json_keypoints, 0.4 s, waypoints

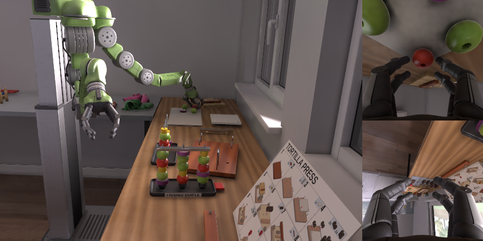R 274 -608 248, 26 -64 -72, 93 38 0, 44, tips 18 -30 147, 18 30 147, -18 30 146, -18 -30 147. L 619 618 44, 36 39 -85, -73 69 1, 53, tips 19 35 147, 18 -35 147, -18 -35 147, -18 35 147. Base. Camera 537 -1549 585, -1 96 -29, 100 2 2
{"right": {"points": [242.5, -530.8, 334.3, 243.8, -619.9, 247.8, 303.3, -595.8, 247.6], "thumb": [18.1, -30.2, 146.7], "index": [18.4, 30.0, 146.7], "middle": [-18.4, 29.6, 146.4], "ring": [-18.4, -30.0, 146.9]}, "left": {"points": [576.0, 571.1, 145.7, 592.7, 643.1, 44.3, 645.9, 592.9, 43.8], "thumb": [18.5, 34.5, 146.8], "index": [18.4, -34.6, 146.9], "middle": [-18.4, -34.9, 146.5], "ring": [-18.4, 34.7, 146.8]}, "base": [0.0, 0.0, 0.000]}

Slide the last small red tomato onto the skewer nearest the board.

{"right": {"points": [242.6, -530.8, 334.4, 243.8, -619.9, 247.9, 303.4, -595.7, 247.7], "thumb": [18.1, -30.2, 146.6], "index": [18.4, 29.5, 146.6], "middle": [-18.4, 29.6, 146.3], "ring": [-18.4, -30.1, 146.8]}, "left": {"points": [575.4, 570.9, 145.7, 593.0, 641.9, 44.3, 644.3, 593.5, 43.8], "thumb": [18.5, 31.6, 146.8], "index": [18.4, -31.8, 146.9], "middle": [-18.4, -32.0, 146.6], "ring": [-18.4, 31.9, 146.8]}}
